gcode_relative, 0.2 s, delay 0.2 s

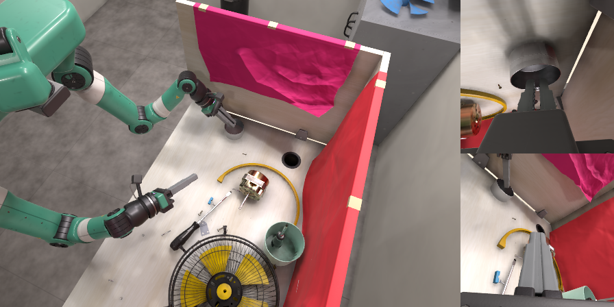R 384 117 915, 41 88 -24, 70 -13 71, 0. L 385 427 808, 63 11 -77, -4 99 11, 6. Base. Camera 641 -186 1714, -20 46 -86, 92 39 0

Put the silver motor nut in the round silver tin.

T2 G91 G1 X0.9 Y0.3 Z-7.4 A0.0 B0.0 C0.0 S0.0
